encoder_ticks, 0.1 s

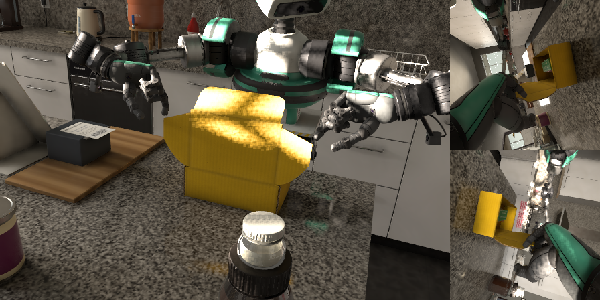R joints 88 47 -63 70 138 -78 -134, 605 -146 190, 56 64 -53, -73 69 5, 23, tips 15 20 124, 15 73 125, 7 44 74, -10 40 66, -21 39 60. L joints 91 59 -69 73 145 -79 -139, 588 232 190, 61 -59 -53, 67 74 -4, 23, tips 14 -21 124, 15 -74 126, 6 -44 74, -10 -40 66, -21 -39 59. Torso joints 228. Base. Camera 1342 289 474, -86 -31 -40, -36 93 5
3050,2582,1328,2846,3621,1159,520,23,15,20,124,15,73,125,7,44,74,-10,40,66,-21,39,60,3080,2720,1263,2877,3695,1144,469,23,14,-21,124,15,-74,126,6,-44,74,-10,-40,66,-21,-39,59,228,0,0,2048

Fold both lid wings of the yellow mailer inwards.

3047,2583,1328,2851,3621,1164,521,22,15,23,124,15,71,125,6,44,74,-10,41,66,-21,39,60,3079,2718,1263,2879,3694,1148,469,22,15,-23,124,15,-70,126,6,-44,74,-10,-40,66,-22,-39,59,228,0,0,2048
